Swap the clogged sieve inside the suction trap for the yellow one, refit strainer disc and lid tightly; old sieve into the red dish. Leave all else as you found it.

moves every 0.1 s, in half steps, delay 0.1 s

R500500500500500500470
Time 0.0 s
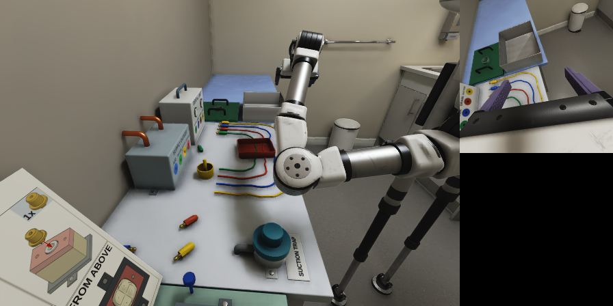C531 R560547453512561578598503483110e533567339

R495506484496504505500
R487512455491512514500
R476520423486522525500
R472526400483528532500
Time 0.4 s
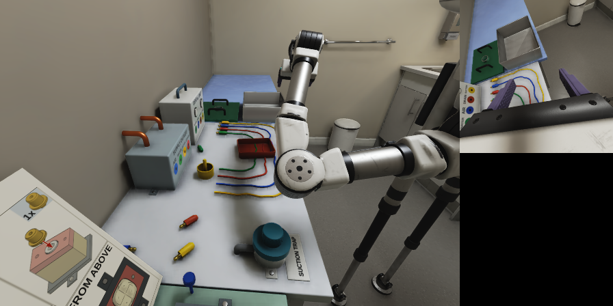C531 R558548448512565575597508477081e533567337

R468532387479532535500e507500421
R467532383477532536500e511500423
R465532384477534536500e514500428
R465532384478534538500
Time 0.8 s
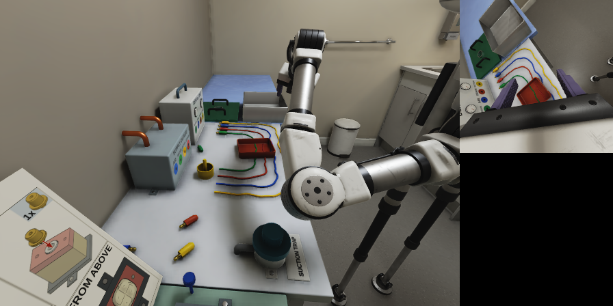C531 R552555425509577563585526455080e535567321

R464532383478534538500
R463532381478532538500e533472399
R461530382475532538500e540456385
R461530382475532538500e549456388
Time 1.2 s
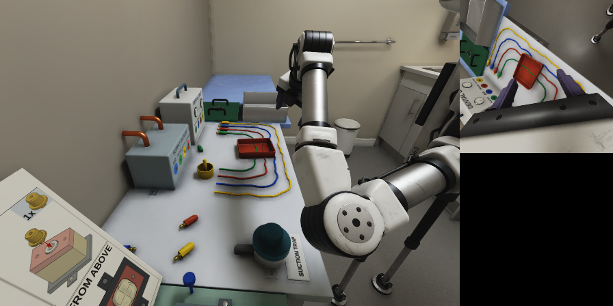C531 R545561401500587549563538433080e540566304

R463530384476534535500e558462396
R460528383475536533500e568460396
R458530385472538533500e574456402
R457530386470540530500e573462417
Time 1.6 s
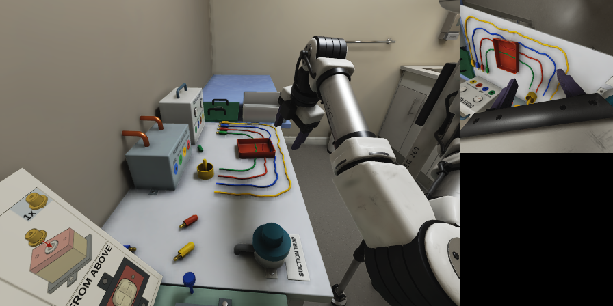C531 R537567378488593535535537414080e553558281

R455528387466542527500e572462428
R454528385463544527500
R451528385460546524500e570460447
R449528386458548521500e571450451
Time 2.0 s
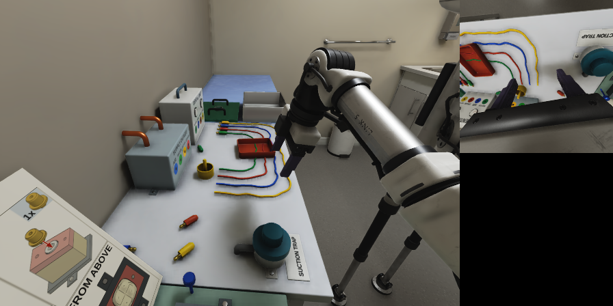C531 R529573354478596517501518402080e568551266

R449524389457546519500e564462459
R454524395458546521500
R462520417465536516500
R474512444475524510500
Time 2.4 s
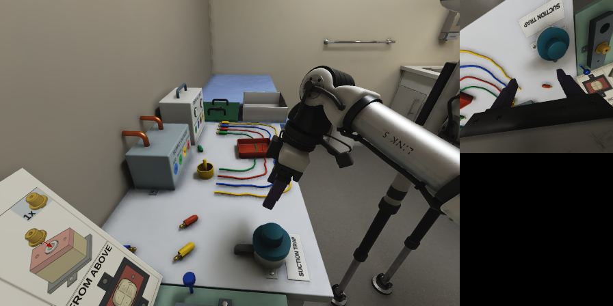C531 R519578332467594498470487406080e581545258

R486506471487514507500
R493502487
R496502495498502501500
hold
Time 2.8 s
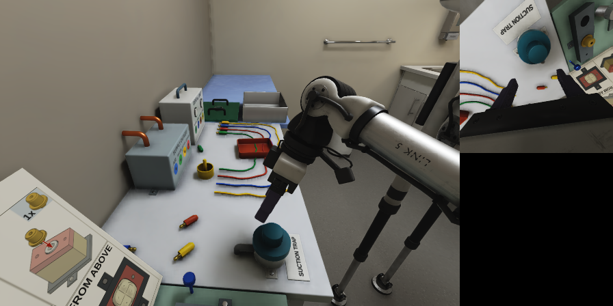C531 R517580326463593493462479410080e586544256

hold
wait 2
R505504494502500489486
R511510482506500474500
R516518471507500458500
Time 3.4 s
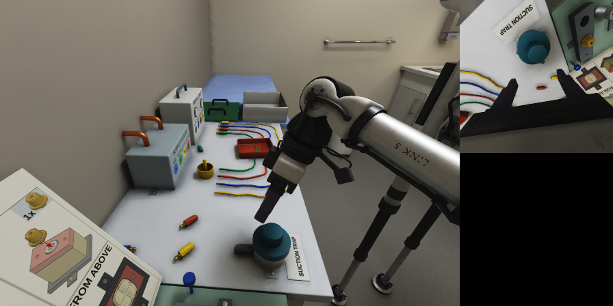C531 R517580326466594493462479410080e586544256

R520526466509500451500e498476504
R517540473507500458500e500482500
R511546482506500474500
R507544493502500486500
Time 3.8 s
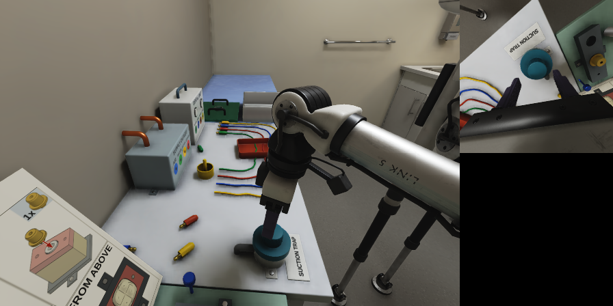C531 R520585320494600499458497409066e585542256

R502534496499500496462
R500518500
hold
hold
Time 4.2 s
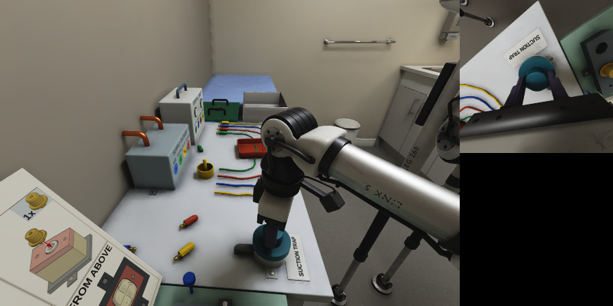C531 R521592319500600500458500409042e585545256

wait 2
R501500502501454502500
R500500503501410502500
R500498503501386502500
R500498503501384502500
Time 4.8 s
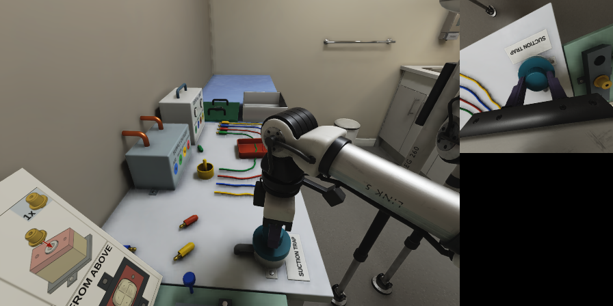C531 R521592319500600500485500401041e585544256

R500498503501384502500
R498496504501386502500
R498496504500386500500
R497496502500386500500
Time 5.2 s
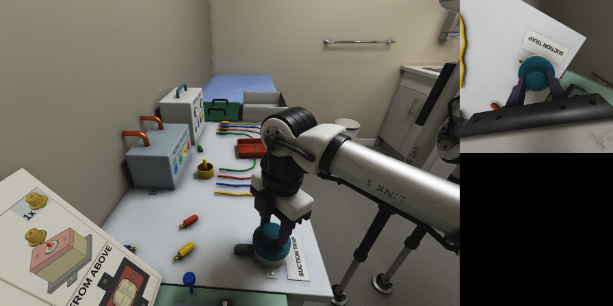C531 R521592320500600500561500421041e585540257

R497496502500384503500
R497496502498384501500e500482503
R496496501498386501500
R496494501498386501500
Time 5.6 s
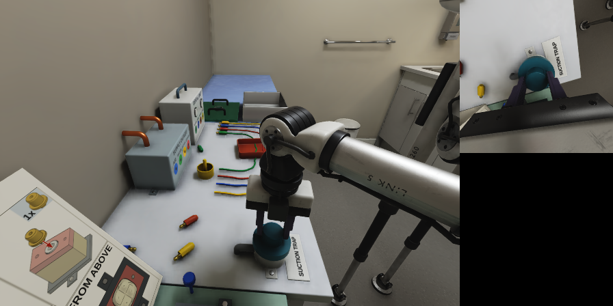C531 R521592320500600500599500490041e585537257

R497494500498386501500
R497494500498386501500
R497494500498386501500
R496494498498384501500e499476506
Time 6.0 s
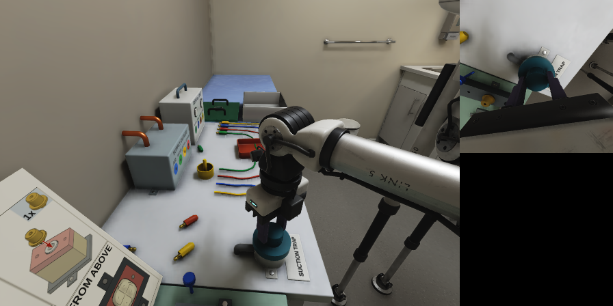C531 R520592320500600500577499564041e586532258

R496494498498384501500
R498494497498386501500
R498494497498386501500
R499494498500384500500
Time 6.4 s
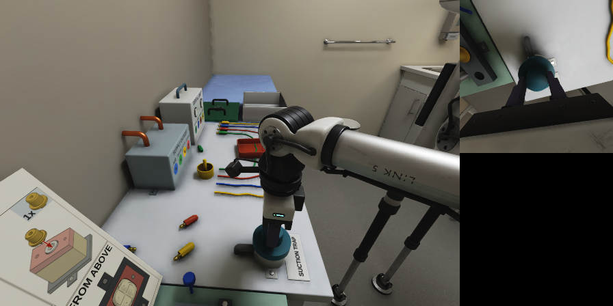C531 R520592319500600500507500600041e587528258

R499494498500384500500
R499494498500386500500e503472508
R500494497500386500500
R500494497500386500500e504480505
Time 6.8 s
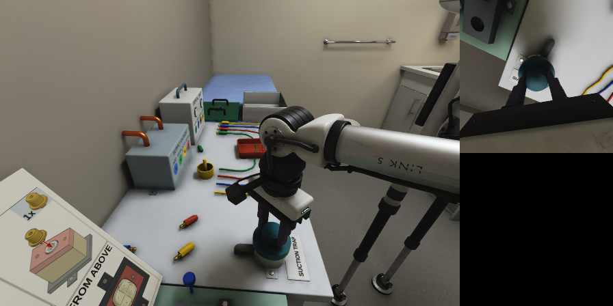C531 R520592319500600500433500574041e588522259

R500494497500384500500e502500499
R502494499500384500500
R500494500500386500500e504482505
R500494500500394500500
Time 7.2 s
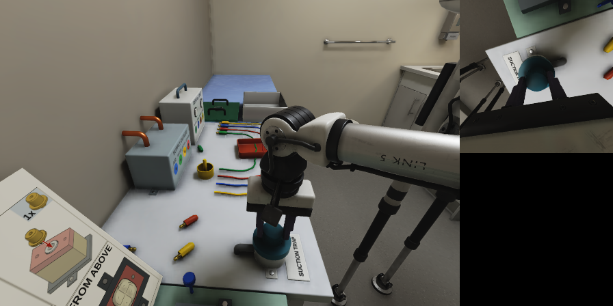C531 R520591319500600500400500503041e588520260

R500494500500430500500
R500494500500470500500
hold
hold
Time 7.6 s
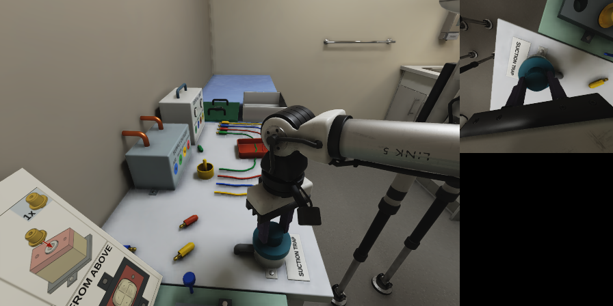C531 R521591319500600500411500454041e588516261

R499494498500500500511
hold
hold
hold
R500502500500508500500
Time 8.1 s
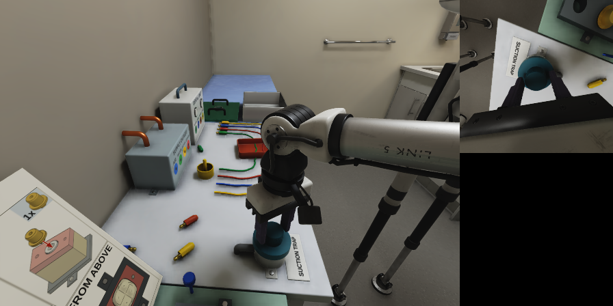C531 R521591319500600500411500454052e589516261

R500506503500546500500
R501508504500588500500
R501506504500612500500
R500504503500616500500e491538491
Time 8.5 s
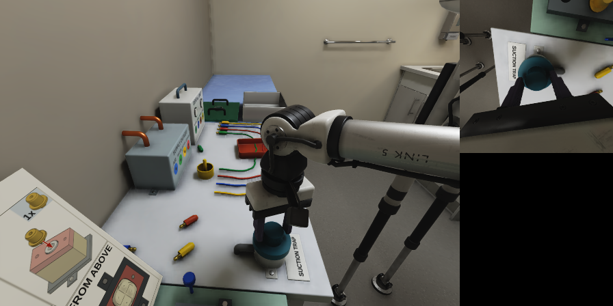C531 R521591319500600500402500482052e588518260

R500502500499618498500
R500502500499618498500
R500502500500618500500
R500502500500616500500
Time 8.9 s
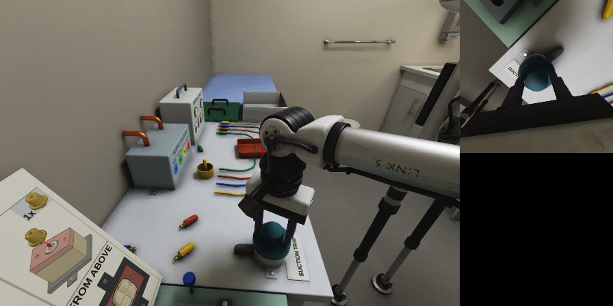C531 R520592319501600500420501560052e587525259

R502502499500616500500
R500502500500618500500e496530495
R500502500500618500500
R500502500500616500500
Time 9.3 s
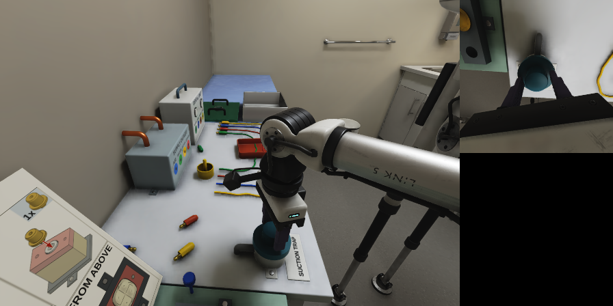C531 R521592319500600500489500599052e587530258

R500502500500616500500
R500502500500618500500
R500502500500618500500
R500502500500618500500
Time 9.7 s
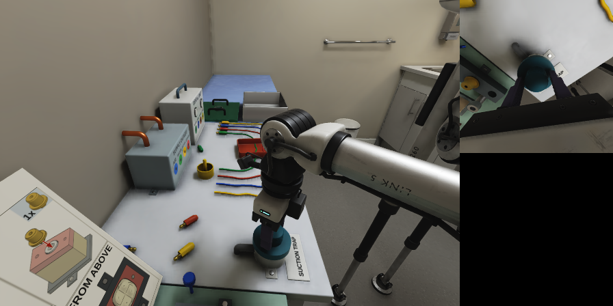C531 R520593319500600500565500576052e586535257

R501502502500616500500
R501502502500616500500e496522501
R500502500500616500500
R500502500500618500500
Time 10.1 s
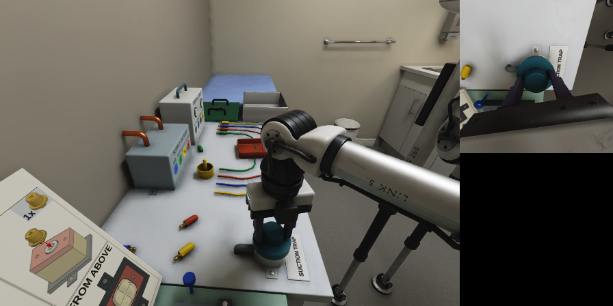C531 R521593319500600500600500504052e586539256

R500502500500618500500
R500502500497610500478
R500502500499572498500
R500502500500530500500
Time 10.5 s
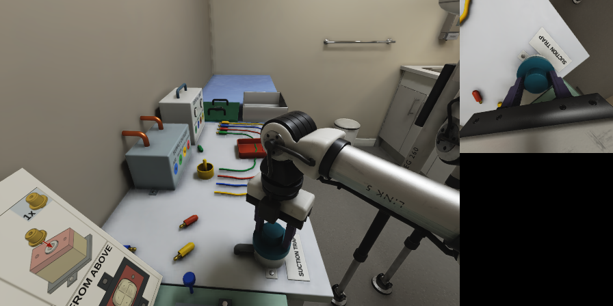C531 R521593319500600500572500431052e585542256

hold
hold
hold
R500500500500492500500
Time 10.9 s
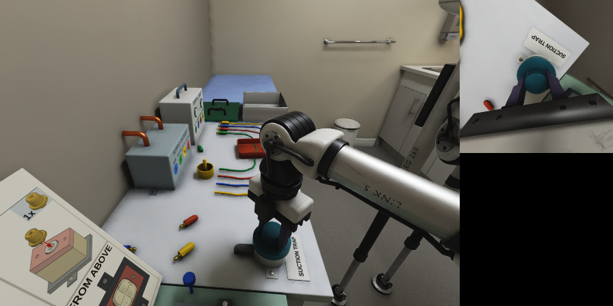C531 R521594319500600500562500422041e585543256

R500498500500452500500
R500498500500410500500
R500498500500386500500e503492498
R499496498500382500500
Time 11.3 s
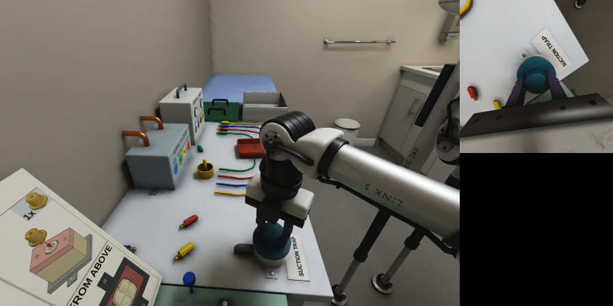C531 R521594319500600500588500453041e585541257

R499496498500382500500
R500496500498380501500
R500494500498380501500
R502494499498380501500
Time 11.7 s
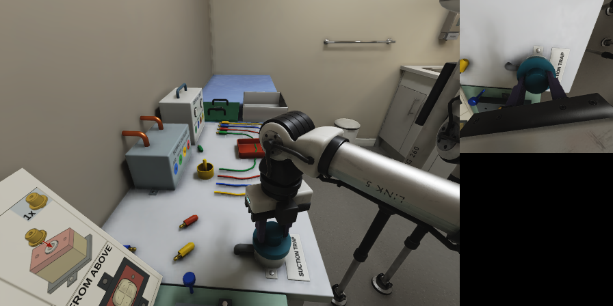C531 R520593319500600500594500534041e585539257

R502494499498382501500
R502494499498382501500
R502494499498382501500
R502494499498380501500e502480503
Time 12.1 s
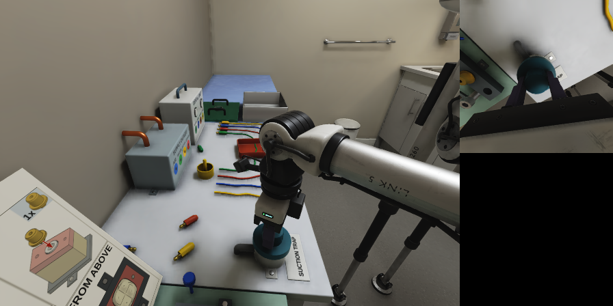C531 R520593319500600500538500592041e586534257

R502494499500380500500
R502494499500380500500
R502494499500382500500
R500494500500382500500
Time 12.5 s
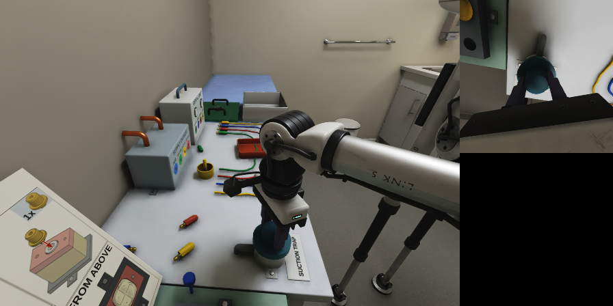C531 R520593319500600500457500590041e587530258

R500494500500380500500
R500494500500380500500
R500494500500382500500e502474506
R500494500500382500500
